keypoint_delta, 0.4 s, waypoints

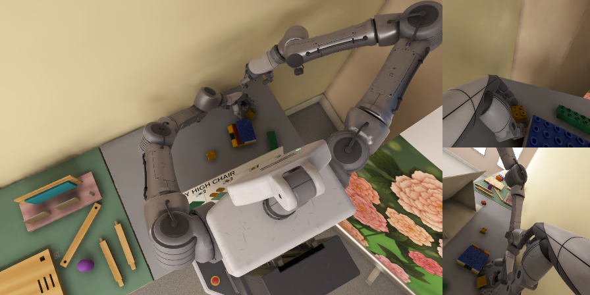R 165 1080 618, -1 100 -3, -98 -2 -22, 35, tips 14 15 125, 16 86 127, 7 47 80, -11 43 71. L 170 1313 609, 56 72 -40, -58 0 -81, 28, tips 14 -20 134, 16 -82 135, 7 -47 80, -11 -43 71. Base. Camera 1335, 3 94 33, 100 -4 0

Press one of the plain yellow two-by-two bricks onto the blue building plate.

R500500500496500499505500501t500500500i499500500m499500500r500500500 L500500500504500506496500495t501496500i500505500m500500500r500500500 B500500500
